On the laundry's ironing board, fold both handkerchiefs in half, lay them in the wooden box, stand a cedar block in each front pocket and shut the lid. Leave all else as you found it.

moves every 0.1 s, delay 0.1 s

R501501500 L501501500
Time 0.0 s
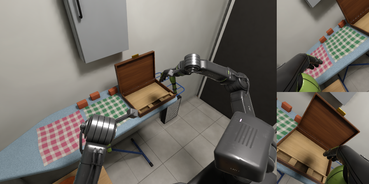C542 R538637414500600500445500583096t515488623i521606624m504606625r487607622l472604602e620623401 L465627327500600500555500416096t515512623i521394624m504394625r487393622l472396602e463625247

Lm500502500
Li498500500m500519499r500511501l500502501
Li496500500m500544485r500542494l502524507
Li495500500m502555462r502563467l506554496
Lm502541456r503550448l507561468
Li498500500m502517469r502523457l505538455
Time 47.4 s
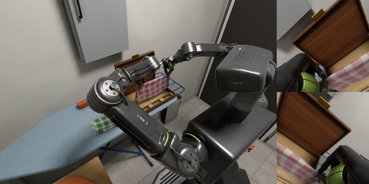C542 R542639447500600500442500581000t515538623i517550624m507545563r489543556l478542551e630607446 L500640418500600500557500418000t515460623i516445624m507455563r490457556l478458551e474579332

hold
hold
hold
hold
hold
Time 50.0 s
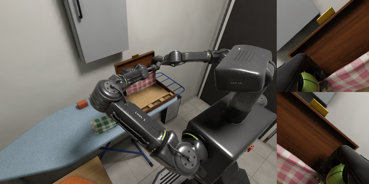C542 R524652469484596522444473578000t515538623i517550624m507545563r489543556l478542551e622617449 L483652438484596522556527422000t515460623i516445624m507455563r490457556l478458551e472590342

R516532480494500496500 L516532480494500496500e497506502
R518532477492500494500 L518532477493500494500e497507501
R518531476492500493500 L518532476492500493500
R518531476492500493500 L517531476491500494500
R517529478492500494500 L517530478492500494500
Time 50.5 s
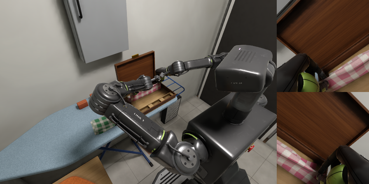C542 R533668457494599509442489581000t515538623i517550624m507545563r489543556l478542551e626622449 L492669426494599509558511419000t515460623i516445624m507455563r490457556l478458551e470594342

R515526481493500495500 L515527481493500495500
R512521484495500496500 L512522484494500496500e499504503
R508515489496500497500 L508515489496500497500e500501502
R505509493498500498500 L504509494
Rt502514495 L502505497
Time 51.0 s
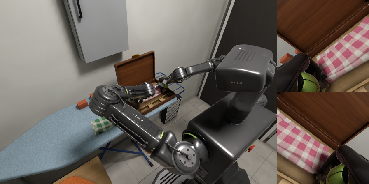C542 R539678450500600500442500581000t515538623i517550624m507545563r489543556l478542551e628626449 L498679418500600500558500419000t515460623i516445624m507455563r490457556l478458551e469597344

hold
L500500499
L500500499
hold
R500501499t501509497i501494497m500500502r500499502l500499501 Lt501493497i501507497m499500502r500501502l500501501
Rt501500499i500504500m500500504r500499503l501498505 Lt500502500i500499500m499501504r500502506l500501503
Rt500494501i498511502m500498508r500498508 Lt500508501i499493501m500503508r500503507l501502507
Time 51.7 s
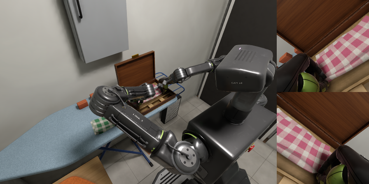C542 R539679449500600500442500581000t514538623i517552624m507545565r490542558l478541552e628626449 L498679418500600500558500419000t515460623i516445624m506455565r490458558l478459552e469597344

Rt500493502i498511502m500499508r500499505l500499504 Lt500509502i499492502m500501509r500501507
Ri498509501
Rt500497500i499503500r500500502l500500502 Lr500500502l500500502
Ri500501500m500500502 Lm500500502r500500502l500500502
R500500499t501495499i500504500r500500502 L500500499t500505500i500496500m500500501
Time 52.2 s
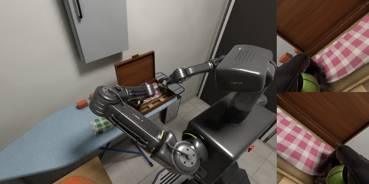C542 R539679449500600500442500581007t515531624i515563625m507544573r490541564l478540557e628626449 L498679418500600500558500419007t515469625i515437626m506457574r490460565l479461559e469597344

R500496499t501494500i500506500r500500502l501500501 L500496499t500506500i500495500
R501490499 L501490499
R502482498t500497500i500504500r500499501 L502482497t500503500i500497500
R503475495l500499501 L502475495
R502472488 L498472489e501482482
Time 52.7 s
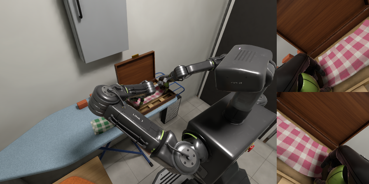C542 R539671449500600500442500581017t515525624i515569625m507543574r490540566l479540559e628622449 L498672417500600500559500419016t515475624i516431626m506457574r490460566l479461560e469593341

R498474481 L494474482i499499500
R486482473 L483482474
R474490467e463488498 L473490468
R466495465e452489494 L465496464499499499500
R463497464e450491491 L463498463
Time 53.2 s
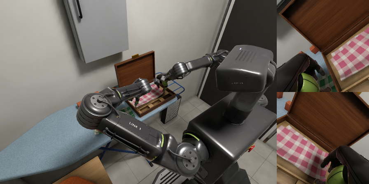C542 R529662435500600500442500581017t515525624i515570625m507543574r490540566l478539559e613616448 L487663404500600500559500419017t515475625i515431626m506457574r490460566l479461560e463591321

R462498464e450492487 L463498464e486522445
R463498464 L464498464
R464498464 L464499464e493530446
R464498464 L464499464e498531449
R463498464 L464499464
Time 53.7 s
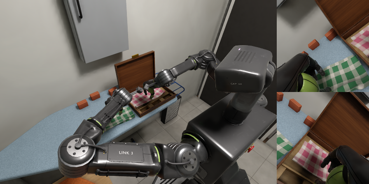C542 R508661416501600500442500581017t515525624i515570625m507543574r490540566l478539559e586613439 L465661385500600500559500419017t515475625i515431626m506457574r490460566l479461560e458606292

R464498465 L464498465
R466498466 L466498466500501500500
R469498469 L469498469
R476498477 L477498477499500500500
R485499485 L485499485
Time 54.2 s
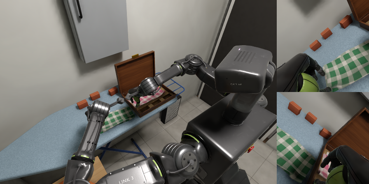C542 R489659400501600500442500581017t515525624i515570625m507543574r490540566l478539559e567612425 L447660369500600500559500419017t515475625i515431626m506457574r490460566l479461560e461618273

R494500494 L494500494
hold
hold
hold
hold
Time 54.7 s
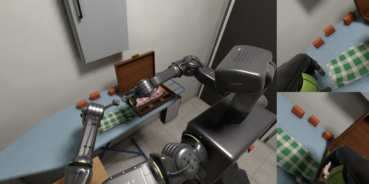C542 R487659398500600500442500581017t515525624i515570625m507543574r490540566l478539559e565612423 L445660367500600500559500419017t515475625i515431626m506457574r490460566l479461560e462619271

hold
hold
R502501500
hold
L502500500
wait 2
R503506497500501500500 L502506500500501500500
R505512493500503500500 L502512499501503500500
R507521488500505500500 L501522498501506500500
R509528484500506500500 L501530497500507500500
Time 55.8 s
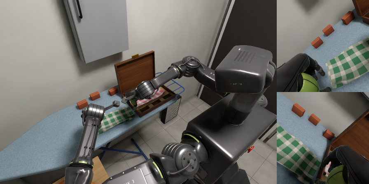C542 R488663397500600500444500583017t515525624i515570625m507543574r490540566l478539559e564614422 L445663367500600500556500417017t515475625i515431626m506457574r490460566l479461560e462621270

R508532485499506500500e491519493 L501533497500506500500
R506532491500505501500e493521495 L501531498500505500500
R504527495e496521497 L502526500
R503520498e498521499 L502520500
R502512500e499513500 L502513499
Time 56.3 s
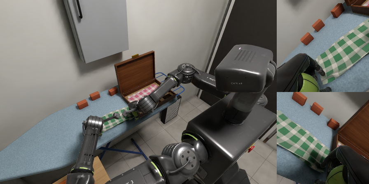C542 R491678391500600500451500587017t515525624i515570625m507543574r490540566l478539559e561625420 L445679367501600500549500413017t515475625i515431626m506457574r490460566l479461560e463623269

R501506500e499505498 L501506500
R501504500
hold
hold
hold
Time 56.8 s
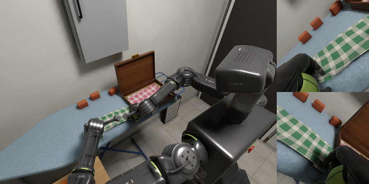C542 R491681391500600500451500587017t515525624i515569625m507543574r490540566l478539559e561627420 L445681367500600501549500413016t515475625i515431626m506457574r490460566l479461560e463623269

R502501500i499500500 L502503499i500499500
R502502500
R501503500
R501503500 Li500499500
L501504500
R502504500
Rt500504500i500496500 Lt500495500i500504500
R501503500499500499500
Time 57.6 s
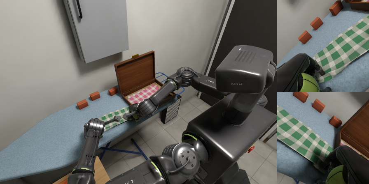C542 R491681391499600501451499587017t515525624i515569625m507543574r490540566l478539559e561627420 L445681367500600501549501413016t515475625i515431625m506457574r490460566l479461560e463623270

R500503501 L501503501t500495500
R500504502t500503500i501495500 L500504501499500500500t500495500i500505500
R500504502t500503500 L500504502
R500503502i501496500 L500503502t500495500i501504500
R500503502t499503500i500496500 L500503502t500495500i501505500
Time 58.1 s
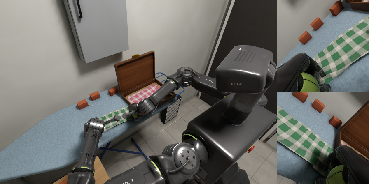C542 R490681392500600500451500587009t515530624i515564625m507543574r490540566l478539559e561627420 L444681368500600501549501413006t515468625i515437625m506457574r490460566l479461560e462623271

R500503502t499503500i500496500 L500503502t500495500
R500503502i500496500 L500504502t499495500i500504501
R500503502t500503500i500496500 L500504502t499494499i500504500
R499503502t500503500i500496500 L500504502t499493499i500505500
R499504502t500503500i500496500 L500504502t500495499i501506499
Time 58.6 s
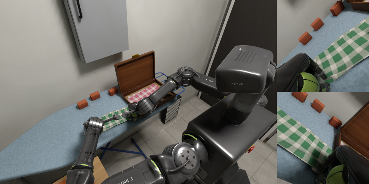C542 R490681394500600500451500587002t515534624i516558625m507543574r490540566l478539559e561627421 L444681369500600501549501413000t515463625i516442626m506457574r490460566l479461560e461622272

R499504502t500504500i500496500 L500503502t500499500i501506500
Ri500496500 Li501506499
Rt500504500i500497500 L501504500i501506499
Rt500504500i501496500 Lt499498499i501506498
Rt500506500i501496499 Lt500492497
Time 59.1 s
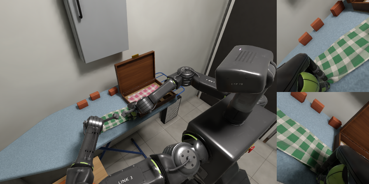C542 R489681395500600500451500587000t515537625i516553626m507543574r490540566l478539559e562627421 L443681370500600501549501413000t516464626i516447626m506457574r490460566l479461560e461622273

R501504499t500502500i501495499 Lt501484495i502511496m500500498r500500498l500500498
Rt501507498 Lt501479493i503517493m500500497r500500497
Rt501514495i502488496m500500497r500500498l501500498 Lt501478492i503519492m500500497l501500497
Rt502521492i503482492r500500497 Lm500500497r500500497
Rt502522492i503481492m500500497l501501497 Lm500500497r500500497l501499497
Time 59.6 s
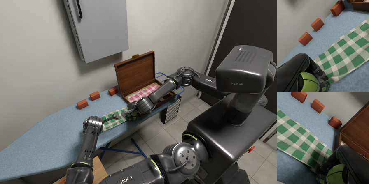C542 R489681394500600500451500587000t515536625i517551626m507544573r490540565l479539558e562627421 L443681370500600501549501413000t517462625i519448626m506457571r490460563l479461557e461622273

Rm500500497r500500497 Lm500500497r500500497
Rm500500497r500500497l501500498 Lm500500497r500500497l500500498
Rm500500497l500500498 Lm500500497r500500497l500500498
Rm500500497r500500497l500500498 Lm500500497l500500498
Rm500500497l500500498 Lm500500497r500499498l500499498
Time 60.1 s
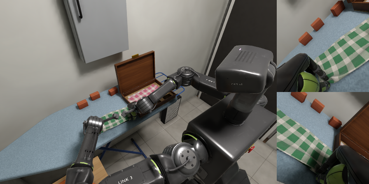C542 R489681395500600500451500587000t515537625i518551626m507544568r490540561l479540555e562627421 L443681370500600501549501413000t517462625i519448626m506456566r491460559l479460554e461622273

Rm500500497r500501497l500501498 Ll500499498
Rm500500497l500501498 Lm500499498r499499498
Rr500501498 Lr499499499l500499499
Rm500501498r500501498l500501499 Lm500499499
Rl500501499 Lr500498499
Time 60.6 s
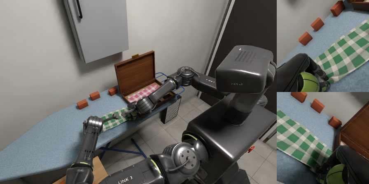C542 R489681395500600500451500587000t515536625i518551626m507544563r490541556l478541551e562627421 L443681370500600501549501413000t517462625i519448626m506455563r490458556l478458551e461622273

Rm500501499r500501499
R501500500r500502499 L502501500
R500496501500501500500 L501496502
R498485505 L499486505499501500500
R496472508500501500500 L497473509499502500500
R495461513500501500500 L495462513
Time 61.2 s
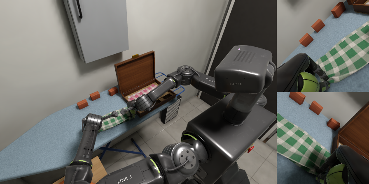C542 R488674397500600500452500588000t515537625i518551626m507545563r490543556l478542551e562623421 L442675372500600500548499412000t517462625i520448626m506455563r490457556l478458551e460620275

R493455515500501500500 L493455515
R492453517e502466496 L492452516
R492453516e503464494 L492452517
R493461513e503469493 L494461514
R496472509e502476493 L496472509
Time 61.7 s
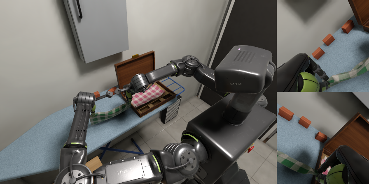C542 R483650405500600499453501588000t515537625i518551626m507545563r490543556l478542551e563607419 L438651381500600499547499412000t517462625i520448626m506455563r490457556l478458551e458611284

R498485505e501484494 L498484505
R500495502
L501500500
R502500500
hold
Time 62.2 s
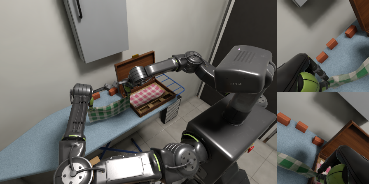C542 R482646406500600500453501588000t515537625i518551626m507545563r490543556l478542551e564603418 L437647382500600499547499412000t516462625i520448626m506455563r490457556l478458551e458609286

hold
hold
hold
hold
hold
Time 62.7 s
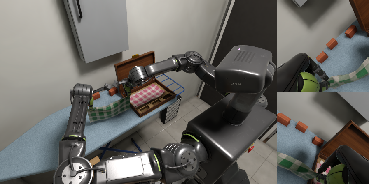C542 R482646406500600500453500588000t515537625i518551626m507545563r490543556l478542551e564603418 L437647382500600499547499412000t516462625i520448626m506455563r490457556l478458551e458609285

hold
hold
hold
R502500500 L502499500
R507497504 L506496503
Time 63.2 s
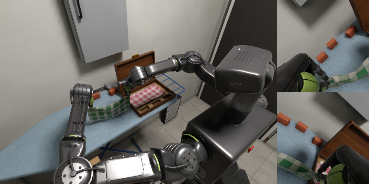C542 R482646407500600500453500588000t514537625i518551626m507545563r490543556l478542551e564603418 L437647382500600499547499412000t516462625i520448626m506455563r490457556l478458551e458609286

R513493509 L513492508
R523490518501499501500 L524489515501499500500
R532489525501498501500 L533487521501498501500
R538490530500497500500 L539489526500497501500
R540493531499497499500 L542493528500497500500
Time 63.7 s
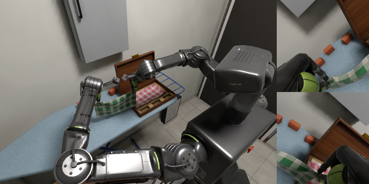C542 R496641417499600501450499587000t514537625i518551626m507545563r490543556l478542551e577600430 L450642390500600500550500413000t516462625i520448626m506455563r490457556l478458551e458603293

R540496532500497500500 L543496528500497500500
R541498532500497500500 L543497528500497500500
R541498532500497500500 L544498528501497500500e506479535
R541499532500497499500 L544499528501497500500e509478537
R541500532500497499500 L544499528500498500500e511480540
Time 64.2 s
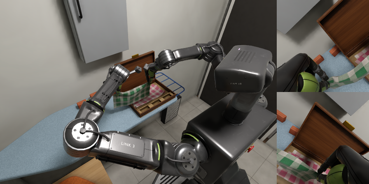C542 R517639433499600501445499584000t513538625i518551626m507545563r490543556l478542551e602601442 L474640405500600500554500416000t516462625i520448626m506455563r490457556l478458551e461593311

R541500532 L543499528500498500500e513482542
R539500531500498500500 L542500527500497500500e516484541
R536501528500497500500 L539501525501497500500e517486538
R528501521 L530501518
R518500513500499500500 L519500511500499500500
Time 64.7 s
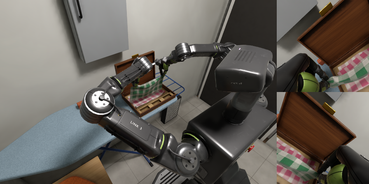C542 R537639449499600500442499581000t513538625i518551626m507545563r490543556l478542551e625606446 L495640418500600500558500419000t516462625i520448626m506455563r490457556l478458551e469586331

R508501505 L508501504
hold
L499501498501500500500
hold
hold
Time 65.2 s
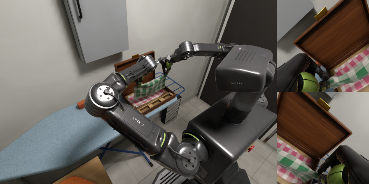C542 R539640450500600500442500581000t512538625i518551626m507545563r490543556l478542551e628607446 L497640419500600500559500419000t516462625i520448626m506455563r490457556l478458551e470585333

hold
hold
R500500499
hold
hold
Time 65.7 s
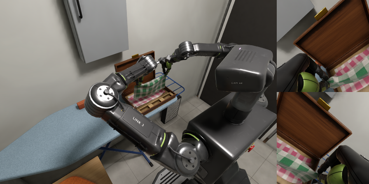C542 R539639450500600500442500581000t512539625i518551626m507545563r490543556l478542551e628606446 L497640419500600500558500419000t516462625i520448626m506455563r490457556l478458551e470585333

hold
hold
hold
hold
hold
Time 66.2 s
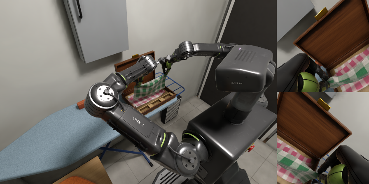C542 R539639450500600500442500581000t512539625i518551626m507545563r490543556l478542551e628606446 L497640419500600500558500419000t516462625i520448626m506455563r490457556l478458551e470585333

hold
hold
hold
hold
hold
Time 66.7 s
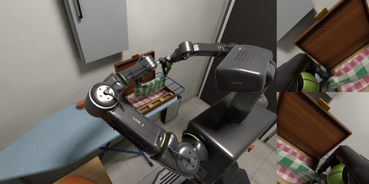C542 R539639450500600500442500581000t511539625i518551626m507545563r490543556l478542551e628606446 L497640419500600500558500419000t516462625i520448626m506455563r490457556l478458551e470585333

hold
hold
hold
hold
hold
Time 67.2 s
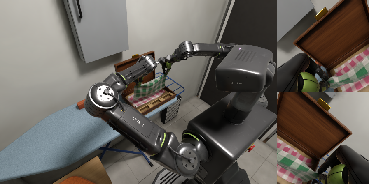C542 R539639450500600500442500581000t511539624i518551626m507545563r490543556l478542551e628606446 L497640419500600500558500419000t516462625i520448626m506455563r490457556l478458551e470585333

hold
hold
hold
hold
hold
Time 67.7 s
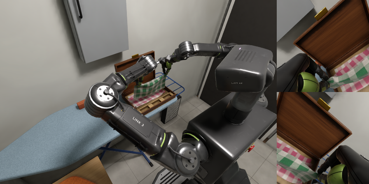C542 R539639450500600500442500581000t511539624i518551626m507545563r490543556l478542551e628606446 L497640419500600500558500419000t516462625i520448626m506455563r490457556l478458551e470585333

hold
hold
hold
hold
hold
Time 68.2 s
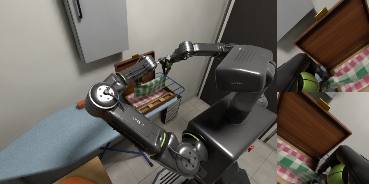C542 R539639450500600500442500581000t510540624i518550625m507545563r490543556l478542551e628606446 L497640419500600500558500419000t516462625i520448626m506455563r490457556l478458551e470585333

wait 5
Rt507518493
Rt507518494i502483492
hold
hold
hold
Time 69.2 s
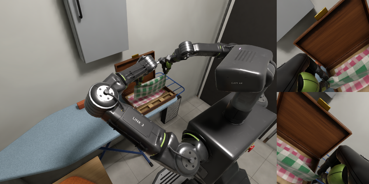C542 R539639450500600500442500581000t508546623i518545624m507545563r490543556l478542551e628606446 L497640419500600500558500419000t516462625i520448626m506455563r490457556l478458551e470585333

Ri502490495
hold
hold
Ri502492496
Rt509511496
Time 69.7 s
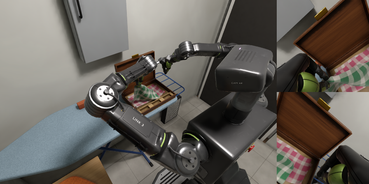C542 R539639450500600500442500581000t507548622i518542622m507545563r490543556l478542551e628606446 L497640419500600500558500419000t516462625i520448626m506455563r490457556l478458551e470585333

hold
Rt508504500i500499500m500501498r499501498l500501498
Rt507498501i500504502m500500499r499500500l500500499
Rt507495502i500508503m500499503r500499503l501499502
Rm500498507r500498506l501498506
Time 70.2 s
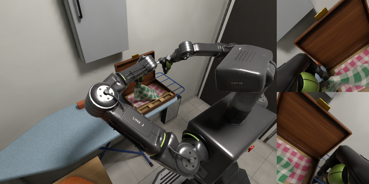C542 R539639450500600500442500581000t508547622i518544623m507545562r490543555l478542550e628606446 L497640419500600500558500419000t516462625i520448626m506455563r490457556l478458551e470585333

Rt506496502m500499509r500498507l501498507
Ri500506502m500499507r500498506
Rt505497501m500500505r500499504l500499504
Ri500506502r500500503
Rt504496501i500506502m500500502r500500502
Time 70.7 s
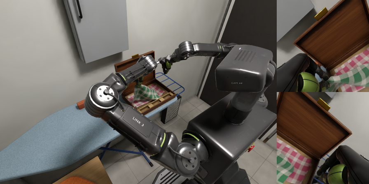C542 R539639450500600500442500581000t508546622i519546624m507543572r490540564l478539558e628606446 L497640419500600500558500419000t516462625i520448626m506455563r490457556l478458551e470585333

hold
Rt504497501i501505502
hold
Rt504498501i501505502
Rt503499501i501504502m500500499r500500499l501500499
Rm500500498r500500498
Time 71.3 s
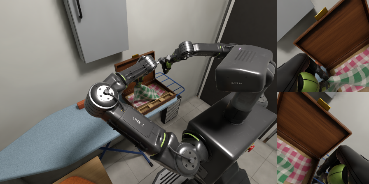C542 R539639450500600500442500581000t509546622i520545624m507543573r490540565l479539559e628606446 L497640419500600500558500419000t516462625i520448626m506455563r490457556l478458551e470585333

Rt503499500i501503501l501501498
R498501501501500501500t503499500m500500497r500501498l500501498 L498500501500500501500
R494501507502500502500r500501498 L494500506502500502500
R487501515505500503500m500500497r500501498l500500498 L488501514505500504500
R480501525508500505500r500500498 L481502523508500506500
R475502531510500508500 L476503529509500508500e501505510
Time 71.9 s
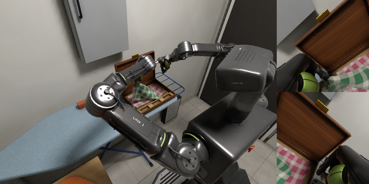C542 R535639455496600505442493581000t509547621i521545624m507543569r490541562l479540556e625608447 L493640424496600505558507419000t516462625i520448626m506455563r490457556l478458551e470587335

R474504533510500509500 L475503531510500508500e502506511
R477506528510500508500 L479505527510500508500e501507510
R484511519509500506500 L485511518509500507500
R492516509506500505500 L493517508506500505500
R501525499i501503501 L501525498
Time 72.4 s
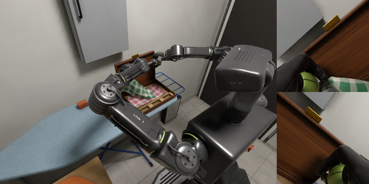C542 R524643471485596522443473578000t509547621i521546624m507543569r490541561l479540555e622613448 L482644439484596521556527422000t516461625i520448626m506455563r490457556l478458551e470591340

R508530490500500500500t502499500 L507530490500500499500
R513533483497500497500 L512533484497500497500e496509501
R516534479494500495500 L516534480494500495500e497507501
R518534477492500494500 L518534477492500494500e497507501
R519534476491500493500 L518534475491500493500e497508500
